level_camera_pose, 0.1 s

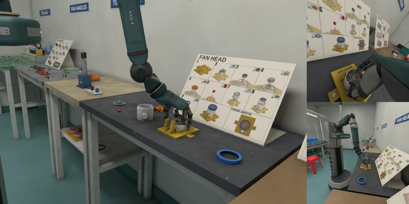R 103 307 813, 13 95 29, 94 -3 -34, 43, tips 15 8 124, 15 86 126, 6 45 63. Base. Camera 343, 1 27 96, 100 -4 0
R526577453513595529594497466043t500500500i500500500m500500500 B500500500

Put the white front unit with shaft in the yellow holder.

R526577453513595529594497466051t500494500i500504500m500499505
